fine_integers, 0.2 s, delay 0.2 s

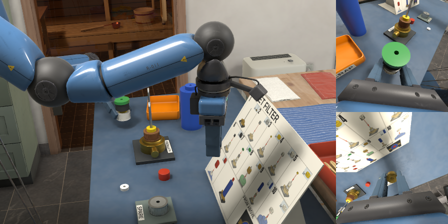R 653 -260 237, 0 0 -100, -25 -97 0, 27. L 428 323 58, 47 -64 -61, -81 -59 0, 45. Base. Camera 527 -1035 695, 4 90 -43, 100 -7 -5
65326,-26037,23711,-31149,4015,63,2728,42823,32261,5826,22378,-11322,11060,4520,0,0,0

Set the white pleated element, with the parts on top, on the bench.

65316,-26039,23734,-31151,4015,64,1937,42173,33292,2162,22432,-11344,11003,3923,1,5,3
